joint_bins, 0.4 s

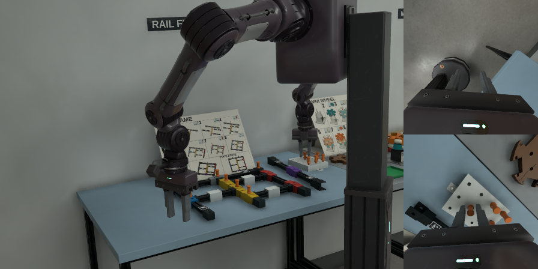R joints 17 72 -65 52 -42 11 -29, 267 -640 51, 0 1 -100, -99 -17 0, 25. L joints 57 85 -99 111 -50 -17 10, 300 394 152, 0 0 -100, 98 -17 0, 44. Torso joints 900. Base. Camera -315 1323 602, 48 -85 -21, -87 -48 -6

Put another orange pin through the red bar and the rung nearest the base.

128 127 128 127 128 128 128 57 128 128 128 128 128 128 128 103 128 128 128 128
